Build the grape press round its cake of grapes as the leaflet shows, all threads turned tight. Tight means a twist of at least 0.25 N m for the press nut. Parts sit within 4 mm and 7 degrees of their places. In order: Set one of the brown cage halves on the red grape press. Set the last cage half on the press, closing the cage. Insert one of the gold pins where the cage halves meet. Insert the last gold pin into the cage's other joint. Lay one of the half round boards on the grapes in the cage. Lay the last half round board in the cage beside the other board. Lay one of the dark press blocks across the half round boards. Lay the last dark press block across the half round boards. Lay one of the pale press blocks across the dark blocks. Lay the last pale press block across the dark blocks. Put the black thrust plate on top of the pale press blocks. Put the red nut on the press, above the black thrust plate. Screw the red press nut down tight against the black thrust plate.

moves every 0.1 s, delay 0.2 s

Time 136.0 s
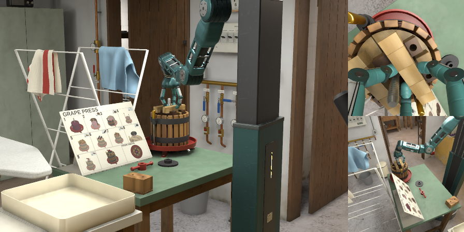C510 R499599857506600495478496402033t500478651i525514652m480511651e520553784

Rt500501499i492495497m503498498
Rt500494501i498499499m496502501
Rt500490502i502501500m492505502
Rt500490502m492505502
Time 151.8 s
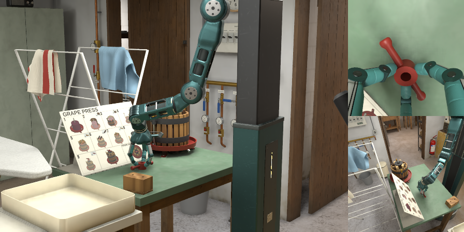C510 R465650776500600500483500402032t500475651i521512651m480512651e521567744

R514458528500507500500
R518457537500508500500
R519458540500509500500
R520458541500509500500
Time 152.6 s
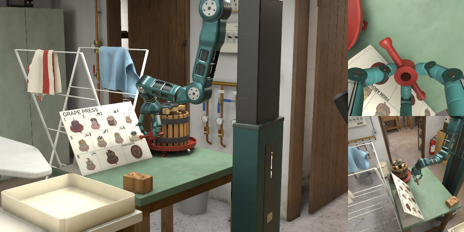C510 R476619798499600499465499406032t500475651i521512651m480512651e527568748

R517459543500509499500
R516459543500509500500
R515459544500508500500
R514460545501508500500
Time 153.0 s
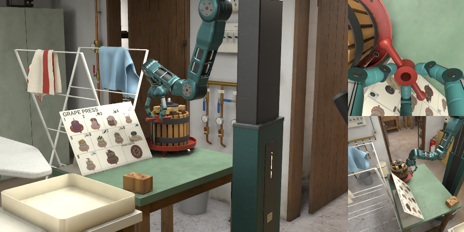C510 R483602816500600500453500412032t500475651i521512651m480512651e521565758

R513461547501508499500
R513465549501509499500
R512470551500508500500
R511477551500508500500
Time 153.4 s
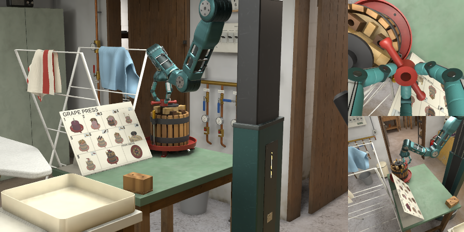C510 R489586834500600500443500418032t500475651i521512651m480512651e516558773

R509486546500507500500
R507497534501505500500
R504506521501503500500
R501510508i481488489m518490491
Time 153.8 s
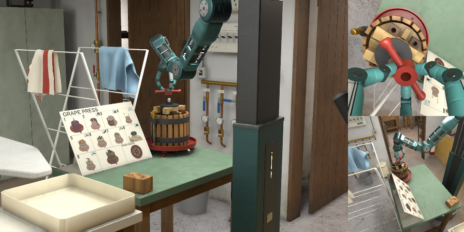C510 R494577855500600499434499425032t500475651i521512651m480512651e512546790

R500508502
R499505499
Ri481488490
Ri482488490
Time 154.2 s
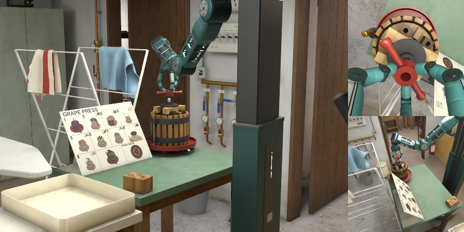C510 R495580860500600499432500427032t500475651i521512651m480512651e513543793

Ri482488490
Ri482488490
R500500499501500499500i482488490
R500502498501500497500i482488490
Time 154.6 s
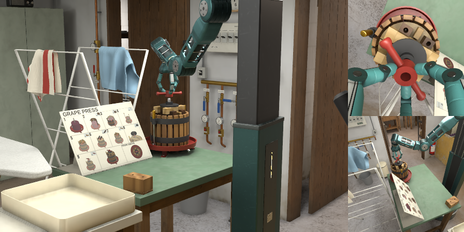C510 R495581860500600500432500427032t500475651i521512651m480512651e513544792

R500505498501500497500i482488490
R500506499501500497500i482488490
R500506499i482488490
R500503500i482487490
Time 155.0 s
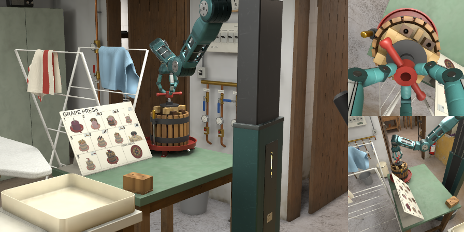C510 R495582860503600501432503427032t500475651i521512651m480512651e512544792

R501501499i482488490
R501501499500502500500i482488490
R501501500500510500500i482488490
R501501500500519500500i482488490
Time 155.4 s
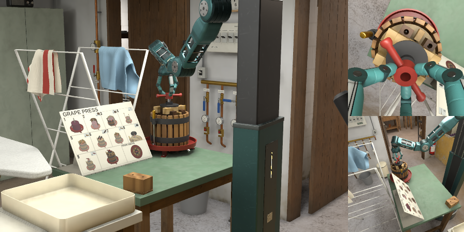C510 R495583860504600502432504427032t500475651i521512651m479512651e512544791

R501501500500525500500i482488490
R501501500500528499500i482488490
R501501500499526499500i482488490
R501501500500521499500i482488490m518489491
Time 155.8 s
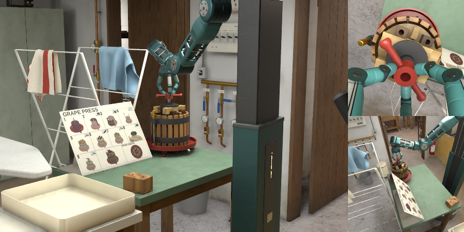C510 R495583860504600501418504443032t500475651i521512651m479512651e510541794

R501501499500512500500i482488490m518489491
R501501499500505500500i482488490m518489491
Ri483488491m518489491
Ri483488491m518489491
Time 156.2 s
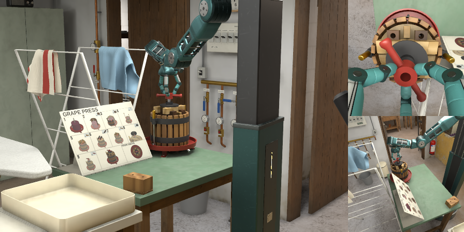C510 R495583860505600500405504470032t500475651i521512651m479512651e508535798

Rt500511495i487490493m514491493
Rt500504499i495497498m505497498
Rt500499500i501500500m499500500
Rt500499500
Rt500498500i501501500m499501500
Rt500498500i502501500m499501500
R500501500t500494500i506503500m495503500
Rt500488501i511506501m488507501
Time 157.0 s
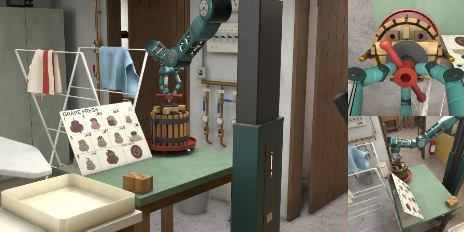C510 R495584860505600500404504471037t500473652i522513651m477513652e508535798

Rt500484501i515509501m482510500
Rt500482500i517510501m483510500
Rt500481500i517510500m484509500
Rt500481500i517510500m485508500
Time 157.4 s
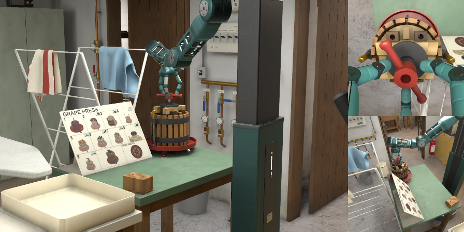C510 R495584860505600499405504471060t500461653i532519652m466520652e508535798

Rt500483500i516509500m485509500
Rt500483500i516509500m485509500
Rt500485500i513508500m484509500
Rt500484500i515509500m488507501
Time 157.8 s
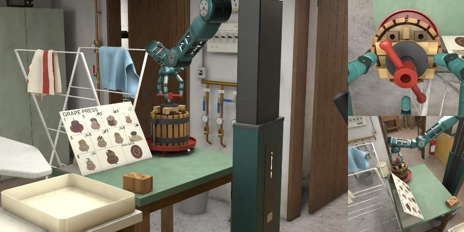C510 R495584860505600499405504470107t500437653i553531653m447531653e508535798

Rm492505500
Rm495503500
Rt500499500
Rt500499500
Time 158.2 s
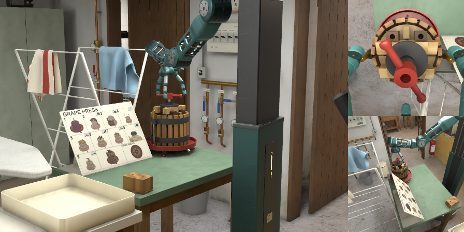C510 R495584860505600499405504470148t500417653i572541653m430541653e508535798

R500499500
R500494500
R500489500501500500500
R499483503507498502500
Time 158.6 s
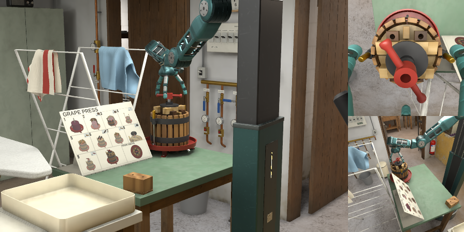C510 R495584860505600499405504470148t500415653i573542653m427542653e508535798

R497480506515496504500
R495479509526495506500
R492480510533496505500
R487481513535498500500
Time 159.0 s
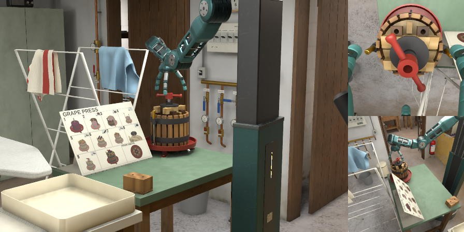C510 R494578862502600510405505468148t500415653i573542653m427542653e509538796

R483484515531500493500
R483497514522501490500
R487511510512501490500
R493515505505501494500
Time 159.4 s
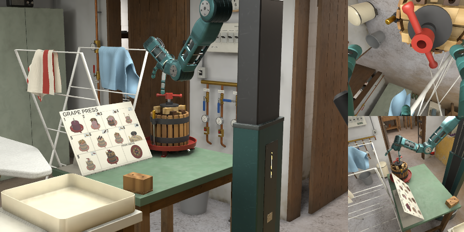C510 R490569868500585552407519470148t500415653i573542653m427542653e509549784

R498511502
R501506500500501500500
R502502499
hold
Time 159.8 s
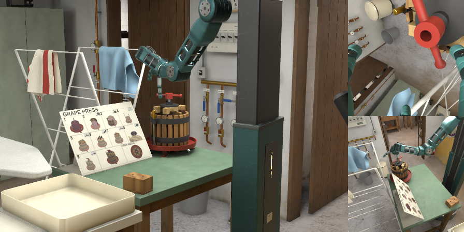C510 R486573871509579561409531474148t500415653i573542653m427542653e506549782

hold
R496501509
R494501519
R497500530
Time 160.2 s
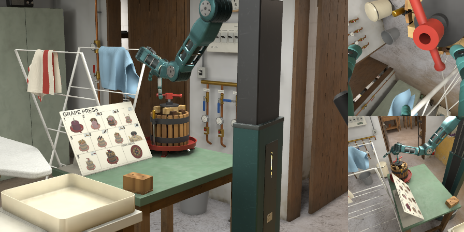C510 R487574871509579561408531474148t500415653i573542653m427542653e506549782

R506500536
R525500537
R543500529
R555501507i497498501
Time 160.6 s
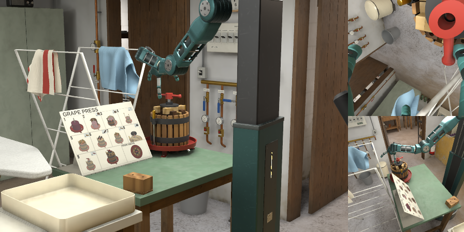C510 R486574881510579561408531474148t500415653i575543652m427542653e504541789

R555500483
R540501459
R518500445
R489501443
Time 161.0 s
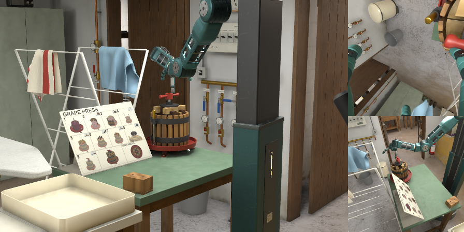C510 R505575886509579561408530474148t500415653i572542653m427542653e515547789

R466501453
R448502475i502501499
R442503499i503502499
R450502526i503502498
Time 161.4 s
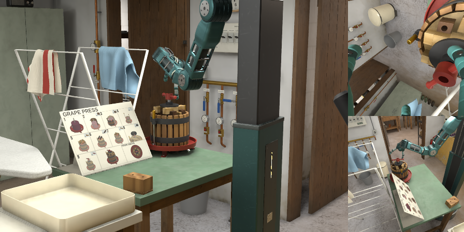C510 R505574865509579561408530474148t500415653i570541654m427542653e518558774

R465501545
R490500555
R515500554
R540500539
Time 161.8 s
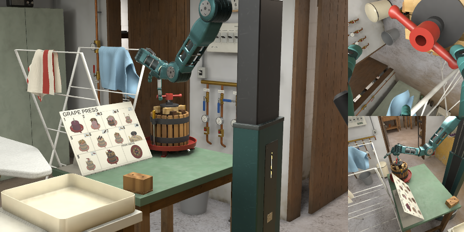C510 R485575872510579561409531474148t500415653i574543652m427542653e505547783

R554500520i498499502
R556501492i497499502
R549500469
R527501449i498499501
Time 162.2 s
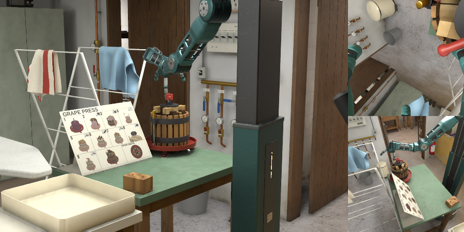C510 R497575889509579561408530474148t500415653i575543651m427542653e510542793

R503501442
R475502448
R456502463i502501499
R445502489
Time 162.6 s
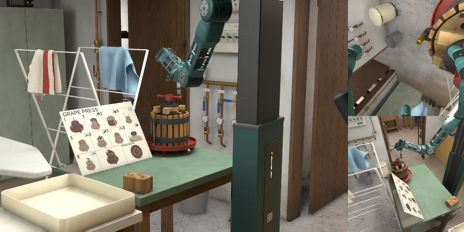C510 R509575872509579561408530474148t500415653i571541654m427542653e519556778

R444502513i503502499
R458501538i503502499
R477500552i502501499
R506500555
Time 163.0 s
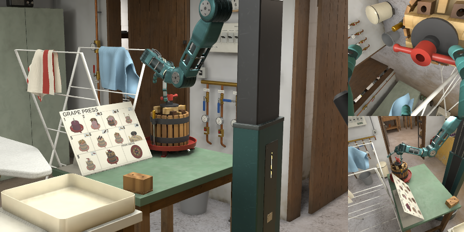C510 R490576865510579561408531474148t500415653i572542653m427542653e510553777

R529500548
R549500528
R557500506i497498501
R553501478
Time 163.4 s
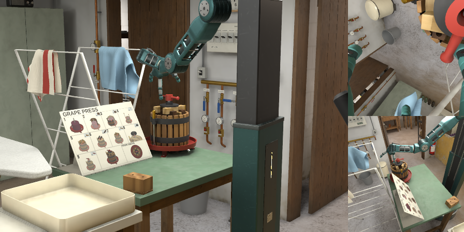C510 R489576886510579561408531474148t500415653i576544651m427542653e505540792

R539501457
R513501444i499500500
R488501443
R463502456
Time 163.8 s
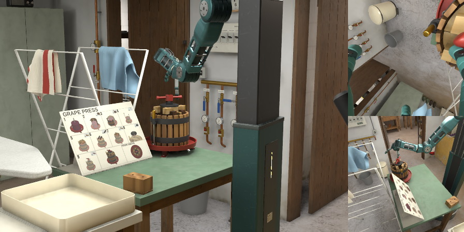C510 R509576881509579561408530474148t500415653i572542653m427542653e518552784

R449503475499500499500i503502499
R443502503
R449502527i503502499
R468501547
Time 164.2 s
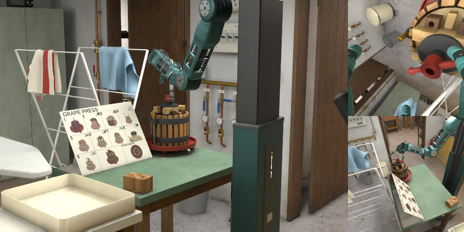C510 R498577863509579561408531474148t500415653i570541653m427542653e515557774

R491500556
R520500552
R541500539
R555501514
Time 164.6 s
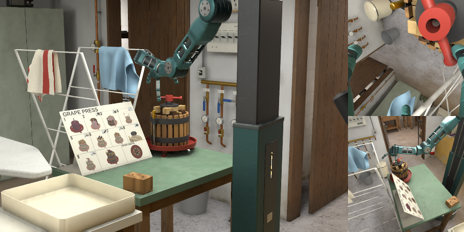C510 R485577879510579561409531474148t500415653i575543652m427542653e504543787

R557500490i498499501
R545501465i498499501
R526501449i498499501
R498502443
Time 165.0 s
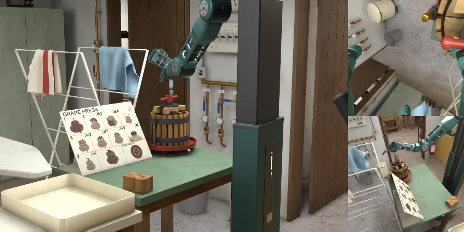C510 R504577887509579560408530474148t500415653i574543652m427542653e514546790

R474501449
R457502469i502501499
R452502489
R458501508i503502499
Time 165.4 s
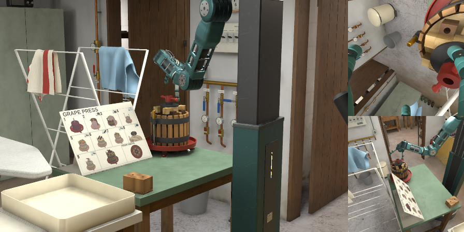C510 R506577866509579561408530474148t500415653i570541654m427542653e519558774

R469500516
R479500517i502501499
R487499512
R493499506
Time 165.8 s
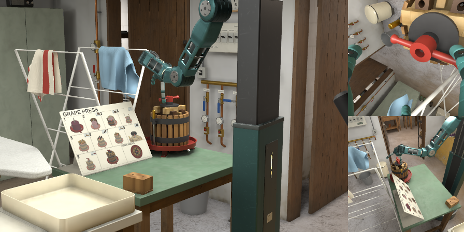C510 R490578867510579561409531474148t500415653i573542653m427542653e509553778

hold
Ri499499500
hold
hold
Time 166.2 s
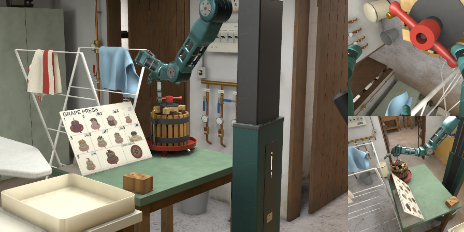C510 R486578870510579561409531474148t500415653i574543652m427542653e506549781

R499500502i499499501
R497500504
R497500506i498499501
R497500506
R498500506
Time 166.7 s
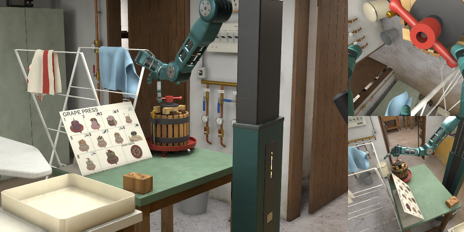C510 R485578870509579561409531474148t500415653i574543652m427542653e506549781

R498500506i498499501
R498500506
R498499507
R499499507
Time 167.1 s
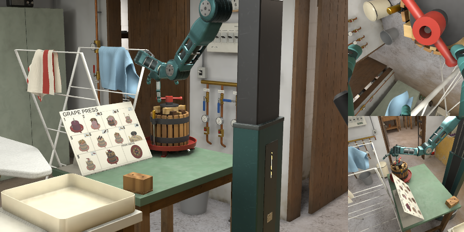C510 R485578873509579561409531474148t500415653i574543652m427542653e505547783

R499500507i496498502
R499500507i495497502
R499500508i494496503
R500499509i493496503
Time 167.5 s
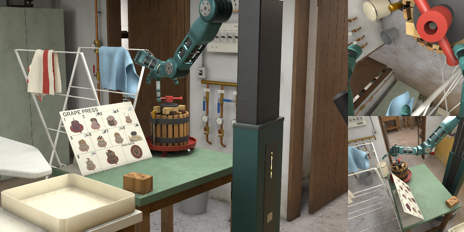C510 R484578875509579560409531474148t500415653i576544651m427542653e504545785

R500500509i491495504
R500500509i489494505
R501500509i487493506
R501499510i486492506
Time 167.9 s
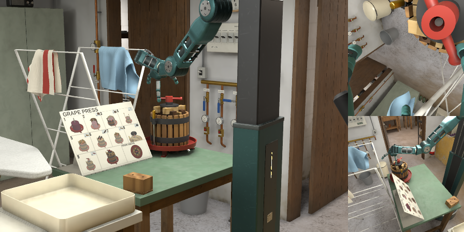C510 R485578877509580560409531473148t500415653i579546650m427542653e504544787

R502499511i484491507
R503499511i482490507
R500501502500500500500i480488508
R499500501501500500500i478487509
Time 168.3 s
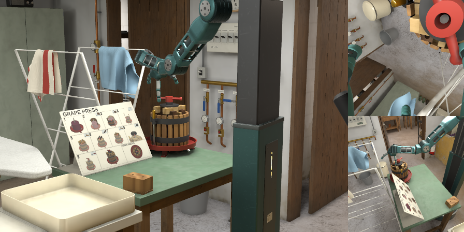C510 R485578879509580559409531473148t500415653i581547649m427542653e504542788

Ri477487508
Ri479488507
Ri478487508
Ri478487508
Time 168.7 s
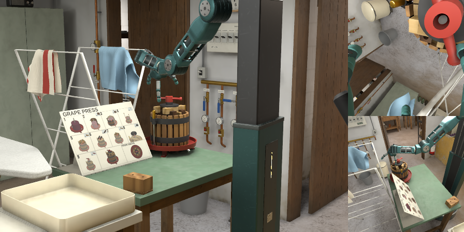C510 R484579878509581558409530472148t500415653i577545650m427542653e504542788

Ri477487508
R500497505503501501500
R500497503504501501500i476486508
R501495499505501501500
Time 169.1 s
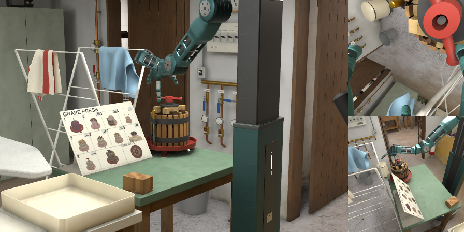C510 R484579878509581559409531472148t500415653i576544651m427542653e504542788

R501492495505501501500i476486507
R502483495i477487506
R502471498
R505462495502501500500
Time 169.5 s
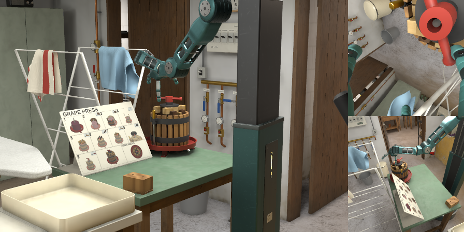C510 R485578876509578562408531474148t500415653i572541653m427542653e505545785

R509464487
R512468476i511507498
R515469467i519511495
R516470462500500500500i518510495
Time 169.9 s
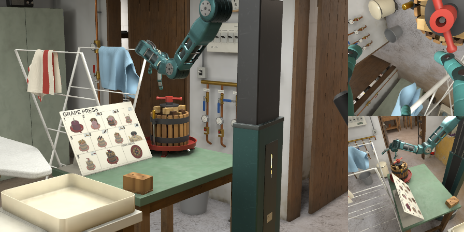C510 R487564872509577563408531476137t500415653i553530658m427542653e505546784

R517471461
R515477468
R511485479
R506492490
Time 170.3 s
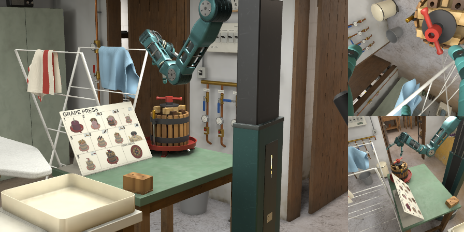C510 R493551857509577563408531475148t500415653i572541653m427542653e507552778

hold
hold
hold
hold
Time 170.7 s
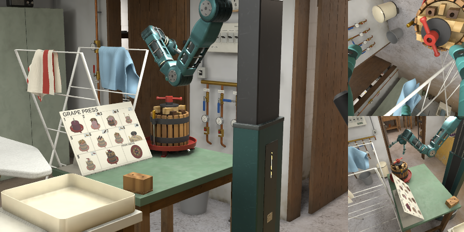C510 R496549853509577563408531476148t500415653i572542653m427542653e508553776

hold
hold
hold
R500500500
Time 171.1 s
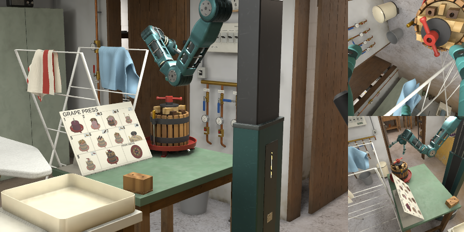C510 R496549853509577563408531476148t500415653i572542653m427542653e508553776

hold
hold
hold
hold
